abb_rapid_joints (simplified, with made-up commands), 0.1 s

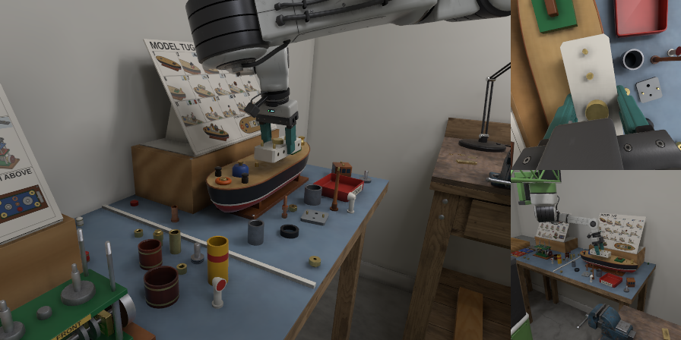R joints -33 78 102 111 -80 -70 24, 667 -217 154, -5 -25 -97, -97 23 0, 58. Torso joints 554. Base. Camera 466 618 376, 29 -90 -32, -95 -31 3
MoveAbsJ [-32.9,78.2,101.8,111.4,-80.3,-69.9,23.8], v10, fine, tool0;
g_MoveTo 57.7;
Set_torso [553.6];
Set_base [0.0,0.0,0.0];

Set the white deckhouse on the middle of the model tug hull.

MoveAbsJ [-32.7,78.2,101.6,110.7,-80.6,-70.0,24.3], v30, fine, tool0;
g_MoveTo 50.9;
Set_base [-0.1,0.0,0.0];
